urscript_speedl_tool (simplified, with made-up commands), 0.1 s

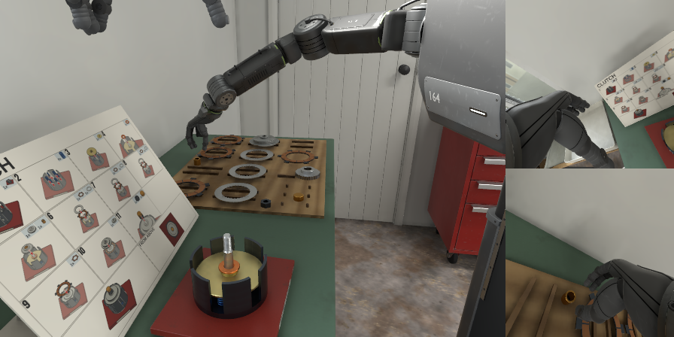R -181 341 1019, 0 100 -1, -83 1 56, 32, tips 13 17 105, 20 62 105, 5 62 106, -9 34 55, -18 33 50. L -77 -10 301, 0 100 0, 100 0 5, 81, tips 13 10 103, 18 -89 104, 3 -90 105, -11 -90 102, -24 -88 86. Base. Camera 410, -1 38 92, 100 3 0

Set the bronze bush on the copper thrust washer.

right: speedl(in_tool([-0.002, 0.003, 0.000, 0.00, 0.00, 0.00]), a=5)
right: rq_move(153)
right: set_thumb([0.000, 0.000, 0.000])
right: set_index([0.000, 0.000, 0.000])
right: set_middle([0.000, 0.000, 0.000])
right: set_ring([0.000, 0.000, 0.000])
right: set_little([0.000, 0.000, 0.000])
left: speedl(in_tool([0.000, 0.000, 0.000, 0.00, 0.00, 0.00]), a=5)
left: rq_move(0)
left: set_thumb([0.000, 0.000, 0.000])
left: set_index([0.000, 0.000, 0.000])
left: set_middle([0.000, 0.000, 0.000])
left: set_ring([0.000, 0.000, 0.000])
left: set_little([0.000, 0.000, 0.000])
set_base([0.000, 0.000, 0.00])
